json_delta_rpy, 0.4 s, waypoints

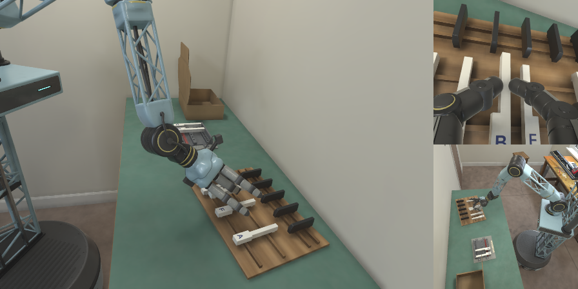R 853 57 72, 68 37 -63, 59 -79 17, 6, tips 0 -16 175, 30 104 172, 0 14 177, -30 104 172. Base. Camera 879 -593 555, -12 87 -47, 98 18 10

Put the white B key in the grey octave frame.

{"arm": {"position": {"x": -2.1, "y": 4.1, "z": 12.8}, "grip": 0.00, "thumb": {"thumb_x": 0.0, "thumb_y": 17.0, "thumb_z": -7.6}, "index": {"index_x": 0.0, "index_y": -5.2, "index_z": 3.1}, "middle": {"middle_x": 0.0, "middle_y": -26.9, "middle_z": -13.5}, "ring": {"ring_x": 0.0, "ring_y": -5.1, "ring_z": 3.1}}}
